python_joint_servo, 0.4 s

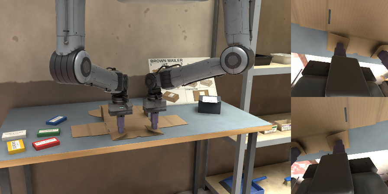R joints -13 8 -35 92 7 -76 29, 267 -76 30, 0 0 -100, 0 -100 0, 0. L joints -13 8 -35 92 5 -76 31, 268 77 31, 0 0 -100, 0 -100 0, 0. Torso joints 647. Base. Camera -779 305 467, 92 -30 -26, -31 -95 0
right.servo_j([-0.235, 0.133, -0.616, 1.599, 0.119, -1.329, 0.513])
right.gripper.move(0.000)
left.servo_j([-0.230, 0.139, -0.614, 1.599, 0.084, -1.335, 0.546])
left.gripper.move(0.000)
torso.move(0.647)
base.move(0.000, 0.000, 0.000)

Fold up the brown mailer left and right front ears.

right.servo_j([-0.339, 0.162, -0.453, 1.774, 0.049, -1.398, 0.431])
left.servo_j([-0.335, 0.163, -0.446, 1.773, 0.013, -1.405, 0.461])
